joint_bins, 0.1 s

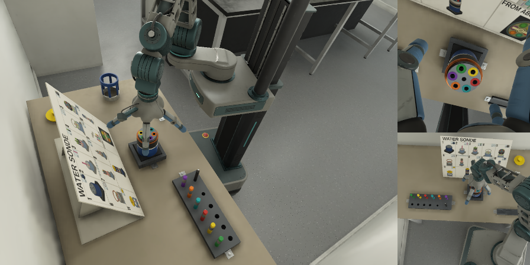R joints 16 -72 18 117 0 45 161, 412 242 140, 0 0 -100, -26 -97 0, 158, tips 0 -89 158, 123 0 139, 0 88 158, -123 0 139. Torso joints 589. Camera 525 795 819, -32 -57 -76, -94 31 16

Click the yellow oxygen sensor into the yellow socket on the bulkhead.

124 129 126 124 128 135 126 219 128 131 128 128 128 128 128 125 128 128 128 128 128
